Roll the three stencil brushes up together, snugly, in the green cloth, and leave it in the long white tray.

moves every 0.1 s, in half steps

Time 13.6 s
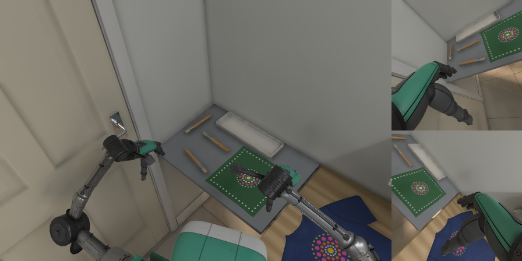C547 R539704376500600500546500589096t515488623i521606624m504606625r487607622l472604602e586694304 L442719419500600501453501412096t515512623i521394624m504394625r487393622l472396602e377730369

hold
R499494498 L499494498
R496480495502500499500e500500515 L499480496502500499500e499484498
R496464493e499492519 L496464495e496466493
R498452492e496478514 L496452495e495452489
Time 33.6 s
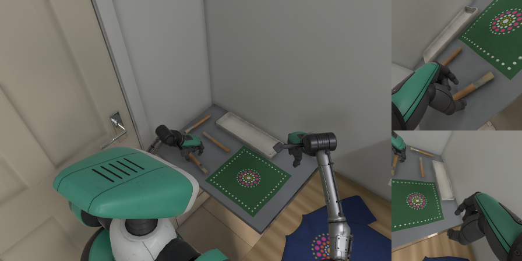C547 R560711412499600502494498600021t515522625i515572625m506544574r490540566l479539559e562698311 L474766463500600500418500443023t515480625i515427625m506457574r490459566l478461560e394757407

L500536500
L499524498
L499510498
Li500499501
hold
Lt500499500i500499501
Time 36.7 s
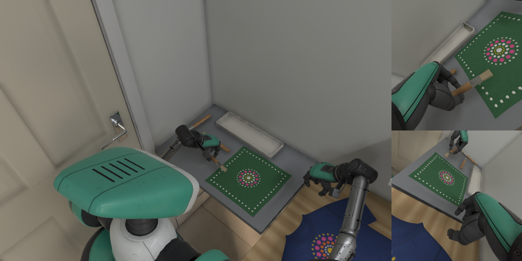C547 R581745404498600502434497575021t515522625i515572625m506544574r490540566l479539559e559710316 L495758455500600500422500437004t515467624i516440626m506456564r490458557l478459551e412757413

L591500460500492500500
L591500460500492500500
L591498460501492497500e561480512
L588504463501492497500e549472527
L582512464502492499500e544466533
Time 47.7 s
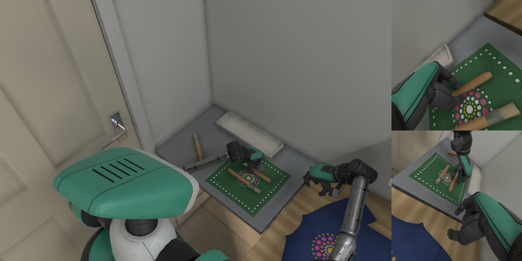C547 R581745404498600502434497575021t515522625i515572625m506544574r490540566l479539559e559710316 L536769446500600500430500429005t515469624i516442625m507455563r489457556l478459551e437747420

hold
hold
hold
hold
hold
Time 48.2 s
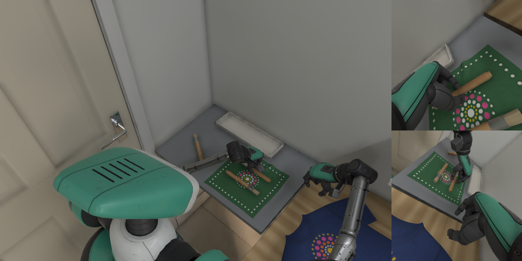C547 R581746404498600502434497575021t515522625i515572625m506544574r490540566l479539559e559710316 L536770446500600500430500429005t515469624i516442625m507455563r489457556l478459551e437747420

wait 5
Lt502488497
hold
hold
hold
hold
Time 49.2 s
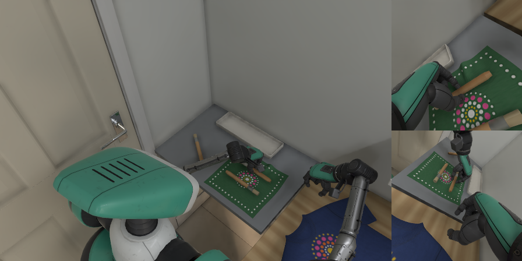C547 R581746404498600502434497575021t515522625i515572625m506544574r490540566l479539559e559710316 L536769446500600500430501429005t516469624i516442625m507455563r489457556l478459551e437747420

hold
hold
hold
L496496498
L493490493
L489490491
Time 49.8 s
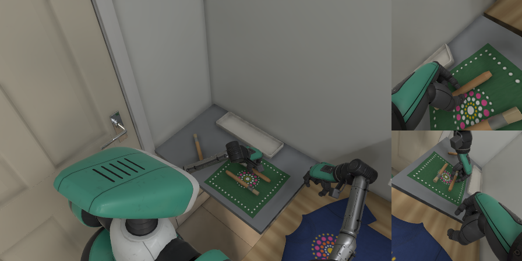C547 R581746404498600502434497575021t515522625i515572625m506544574r490540566l479539559e559711316 L535768445500600500430500429005t516469624i516442625m507455563r489457556l478459551e436747420

L488492489
L492496491
hold
hold
hold
L504500507
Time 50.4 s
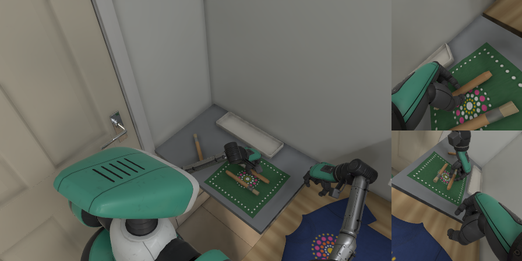C547 R581746404498600502434497575021t515522625i515572625m506544574r490540566l479539559e559710316 L533768443500600500430500429005t516469624i516442625m507455563r489457556l478459551e435748420

L509502511
L508506509
L506508506
L504506502
hold
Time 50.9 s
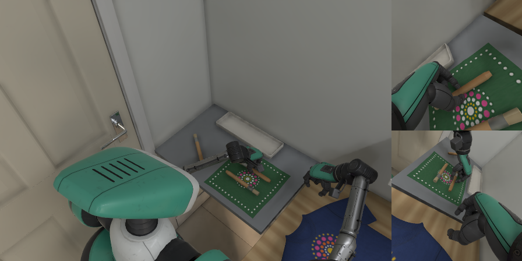C547 R581746404498600502434497575021t515522625i515572625m506544574r490540566l479539559e559710316 L535769445500600500430500429005t516469624i516442625m507455563r489457556l478459551e437747420

hold
hold
hold
L502496503t501494498i501506498
L503488505t501500500i500501500
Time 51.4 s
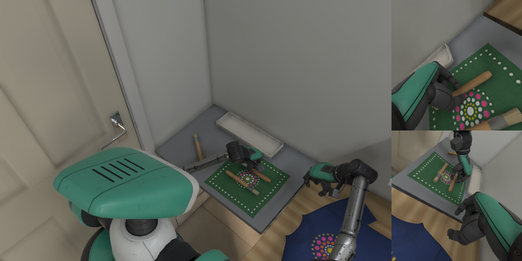C547 R581746404498600502434497575021t515522625i515572625m506544574r490540566l479539559e559710316 L535769446500600500430500429006t516469624i516442625m507455563r489457556l478459551e437747420

L502470503t500501500i500499500
L495458496t500501500i500498500
L478468478t500502500i500498500
L460486462t500503500i500497500
L450500454t499508500i499490500m500502503r500500503l500501503
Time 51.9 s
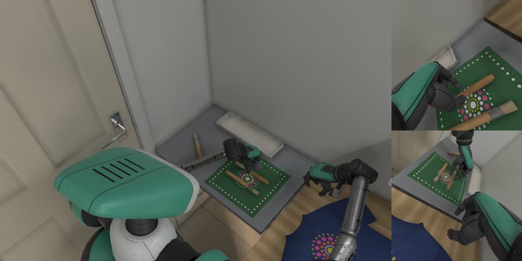C547 R581746404498600502434497575021t515522625i515572625m506544574r490540566l479539559e559710316 L531762442500600500430500429010t516472625i516439626m507455563r489457556l478459551e435748420

L450504454t499510500i499487500m500503505r500501504e457518497
L456504460498502501500t499507500m500501507r500502507l501502506e463514498
L463502467t500503500m500500506l501501503
L479502480m500499506r500500504
Lr500500502l500500502
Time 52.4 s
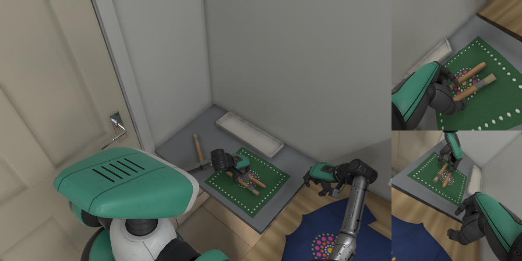C547 R581746404498600502434497575021t515522625i515572625m506544574r490540566l479539559e559711316 L521763432501600500429500429024t515481625i515426626m507457572r490459563l478461556e426752419

Lr500500502
Lr500500502
Lr500500502l501500502
hold
L497500499t500496500i500504500
L497510499t500494500i500506500
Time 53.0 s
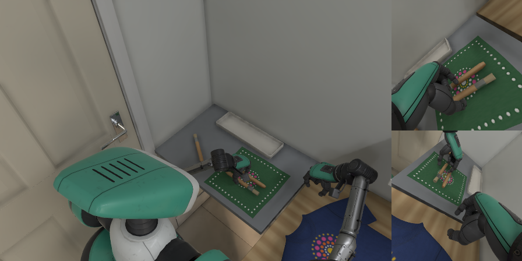C547 R581746404498600502434497575021t515522625i515572625m506544574r490540566l479539559e559711316 L521763432500600500429500429024t515481625i515426626m507457574r490459566l479461559e426752419

L499522498i500507500
L499526498t500495500i500507500
L498524497t500495500i501507500
L499514498t500495500i501507500
L500504500t500495500i501507500
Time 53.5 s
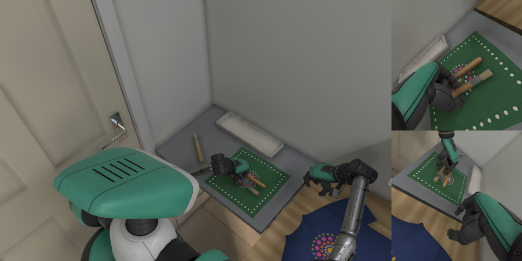C547 R581746404498600502434497575021t515522625i515572625m506544574r490540566l479539559e559711316 L521769432500600500429500429010t515472625i516437626m507457574r490459566l479461559e424753417

Lt500495500i501507500
L499500498t500495500i501507500
Lt500497499i500505498
Lt500493497i501509496m500500499r500500498l500500499
Lt501488496i502512495m500500497r500500497l501500497
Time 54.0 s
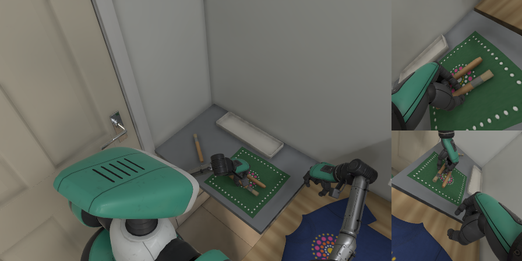C547 R581746404498600502434497575021t515522625i515572625m506544574r490540566l479539559e559711316 L521769432500600500429500429006t515470625i516442626m507457574r490459566l479461559e424753417

L500496500t501487496
L500480500t501487496m500500497r500500497l501499497
L504466502m500500497r500500497
L517462515m500500497l500500498
L532466529m500500497r500500497l500500498
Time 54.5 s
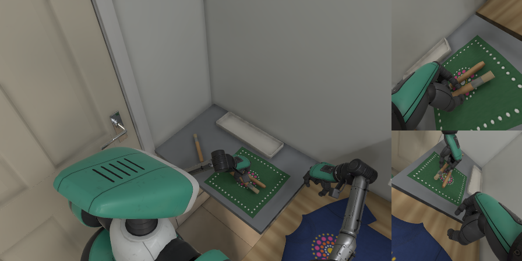C547 R581746404498600502434497575021t515522625i515572625m506544574r490540566l479539559e559711316 L522763433500600500429500429005t515469624i516442626m507457569r490459561l479460555e427751419

L545480542500498500500
L554494548t502488497m500500497r500499497l500499498
L552504549
L545512542502500499500m500500497r500499497l500499498
L527524525
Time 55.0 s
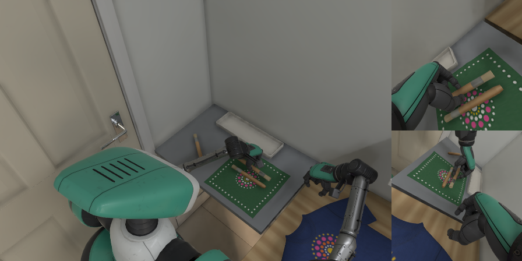C547 R581746404498600502434497575021t515522625i515572625m506544574r490540566l479539559e559711316 L535762445499600499430499429005t515469624i516442626m507456565r490459558l478459552e439745421

L508532509
L496532498m500499499r500499499l500499499
L492522496
L496510498
hold
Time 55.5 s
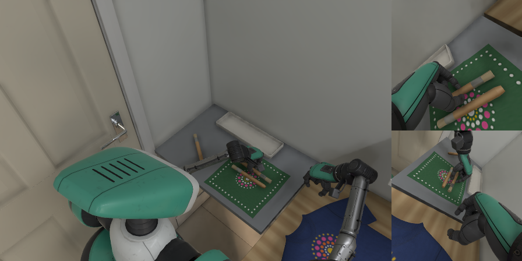C547 R581746404498600502434497575021t515522625i515572625m506544574r490540566l479539559e559711316 L536769446500600500430500429005t515469624i516442626m507456563r490458556l478458551e437747420

hold
hold
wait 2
L500500500t501494498i500506498
L501500502t501500500i500501500
Lt500501500i500499500
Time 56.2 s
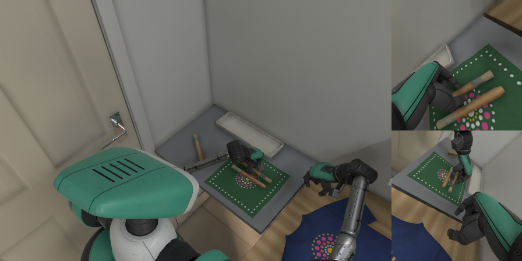C547 R581746404498600502434497575021t515522625i515572625m506544574r490540566l479539559e559711316 L536769446500600500430500429007t515471624i516442626m507455563r490458556l478458551e437747420

L501496502t500501500i500498500
L505484504t500502500i500498500
L504468507t500503500i500497500
L486450512500502500500t500508500i500490500m500500502r500500503l501502503
L462442518500504500500t500512500i499485500m500501507r500501504l500501503e479488526
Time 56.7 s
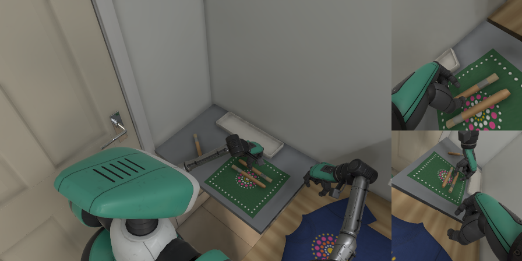C547 R581746404498600502434497575021t515522625i515572625m506544574r490540566l479539559e559711316 L534761448500600500429500430016t515476624i516434626m507456564r490458558l478459552e438745421

L434462535500506500500t500508500m499500505r500503504l501502506e451496531
L415486550500506500500t500503500m499500506r500501505l500501503e427504527
L405498556498508501500m500500505
L406498558498508501500r500500504l500500502
L406500558500508500500m500500503
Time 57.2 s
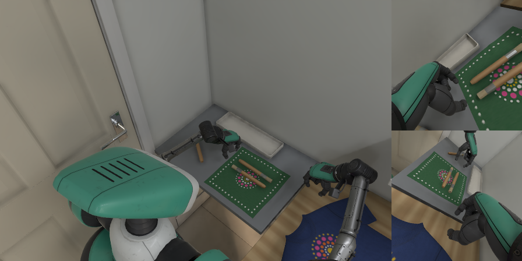C547 R581746404498600502434497575021t515522625i515572625m506544574r490540566l479539559e559710316 L511758461500600500424500434026t515482624i515425626m507456573r490460564l478460557e419745428

L405500556500508500500r500500502
L405500556498508501500l500500502
L406500558498508501500r500500501
L410506556500506500500
L416514551500506500500l501501501
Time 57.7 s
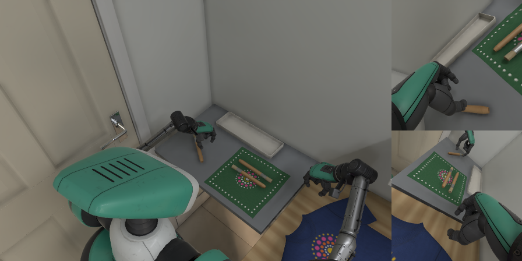C547 R581746404498600502434497575021t515522625i515572625m506544574r490540566l479539559e559710316 L485759477500600500420500440026t515482624i515424626m506456574r490460566l478460559e396742430

L435520539
L456520527
L478512514
L493504504
hold
hold
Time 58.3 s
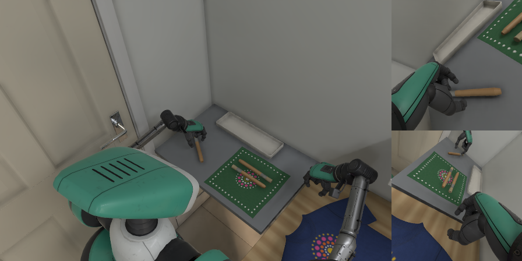C547 R581746404498600502434497575021t515522625i515572625m506544574r490540566l479539559e559710316 L477762482500600500419500441026t515482624i515424626m506456574r490460566l479461560e388741428

hold
Le517520489
Le533536478
L502500499e540540473
L502498499e542534472
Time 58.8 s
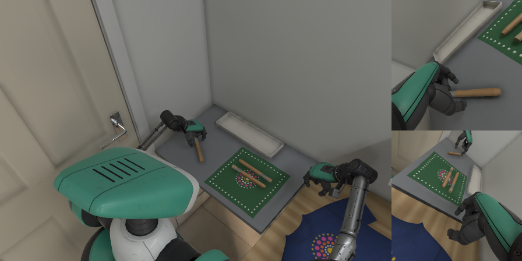C547 R581746404498600502434497575021t515522625i515572625m506544574r490540566l479539559e559711316 L477762482500600500419500441026t515482624i515424626m506456574r490460566l479461560e394747424

Le535526477
hold
hold
hold
L502502499500506500500t500498500i500503500
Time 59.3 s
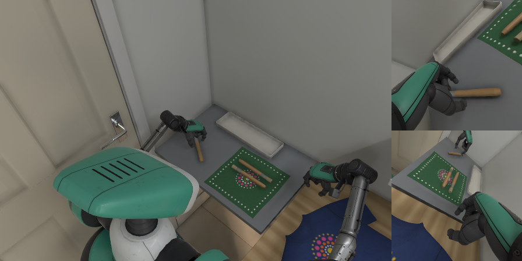C547 R581746404498600502434497575021t515522625i515572625m506544574r490540566l479539559e559710316 L477762482500600500419500441026t515482624i515424626m506456574r490460566l479461560e398750421

L502504499500514500500t500495500i500506500
L500506500500522500500t500495500
L498506501500528500500t500498499i500503499
L498508501500532500500t500493499i500508498m500500499r500500499l500500499
L500510500500534500500t500499500i500502500m500501500r499500500l500499500
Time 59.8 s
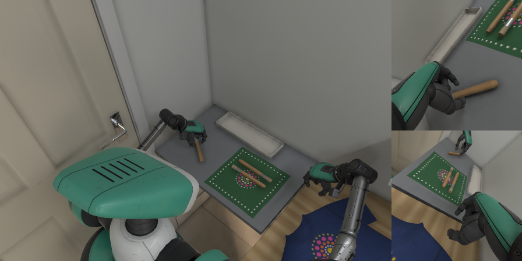C547 R581746404498600502434497575021t515522625i515572625m506544574r490540566l479539559e559710316 L477764482500600500407500462015t515475624i515433625m506456574r490460566l479461559e397748423

L501512497500532500500t500496500i500505500m500500499r500500499l500500499
L499514498500528500500t500502501i500497501m500500501r500500501l500500501
L498520501499520498500
L498524501499510498500
L500516500500504500500
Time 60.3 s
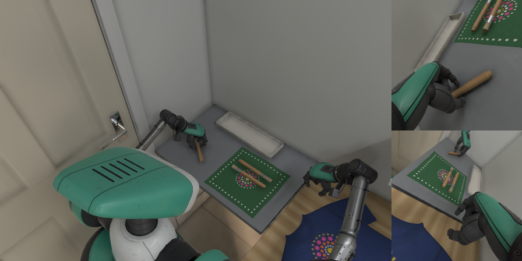C547 R581746404498600502434497575021t515522625i515572625m506544574r490540566l479539559e559710316 L477770482500600500402500481017t515476625i516431626m506457574r490460566l479461560e397747424

hold
hold
L499500498
Lt500495500i500503500
Lt500493500i500506500
hold
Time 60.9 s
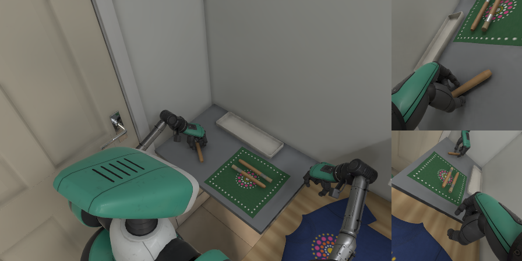C547 R581746404498600502434497575021t515522625i515572625m506544574r490540566l479539559e559710316 L477770482500600500402500481012t515472625i516433626m506457574r490460566l479461560e397747424

Lt500494500i500506500
Lt500495500i500506500
Lt500495500i500506500
Lt500497499i500504499r500500499l500500499
Lt500493497i501508497m500500498r500500498l500500498
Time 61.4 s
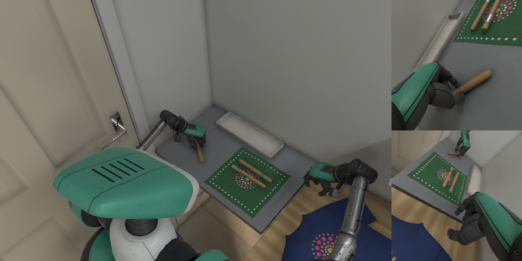C547 R581746404498600502434497575021t515522625i515572625m506544574r490540566l479539559e559710316 L477770481500600500402500481005t515468625i515439626m506457574r490460566l479461560e397747424

L500500500t501488496i502511496m500500497r500500497l501500497
Lt501487496i502511496r500500497
Lt501487496i502512496m500500497r500500497l501499497
Lm500500497r500500497
Lm500500497r500500497l501500498
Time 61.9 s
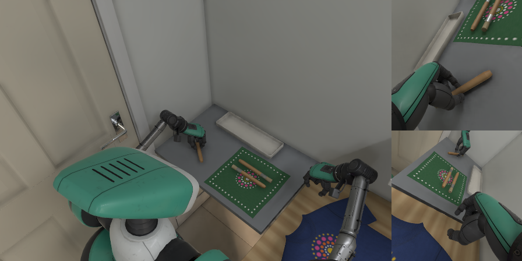C547 R581746404498600502434497575021t515522625i515572625m506544574r490540566l479539559e559710316 L477770482500600500402500481004t515467624i516440626m506456570r490460562l479460556e397747424

Lm500500497r500500497l500500498
hold
Lm500500497r500499497l500500498
L500494500
L500476500m500500497l500499498
L505454497500498500500
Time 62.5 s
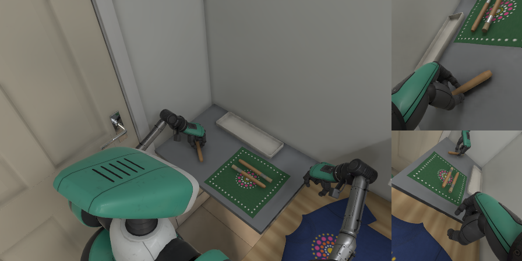C547 R581746404498600502434497575021t515522625i515572625m506544574r490540566l479539559e559710316 L478768482500600500402500481004t515467624i516440626m507456566r490459558l479460552e397747425

L530444487500492500500m500499497r499499499
L560448474500484500500
L585468462500478500500l500499499
L598488456500476500500r500499499
L601498454500474500500e576514488
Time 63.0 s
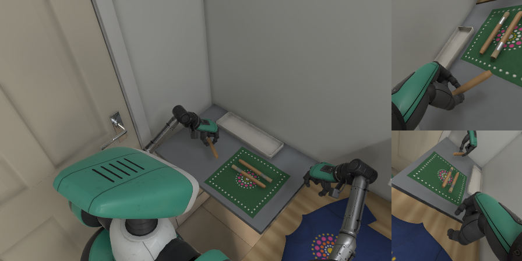C547 R581746404498600502434497575021t515522625i515572625m506544574r490540566l479539559e559710316 L495758474500600500406500466004t515467624i516440626m507455563r490458556l478458551e408746428

L601500454502474499500
L601500454502474499500
L601500454502474499500
L601500454502472499500
L601500454502472499500e580480487
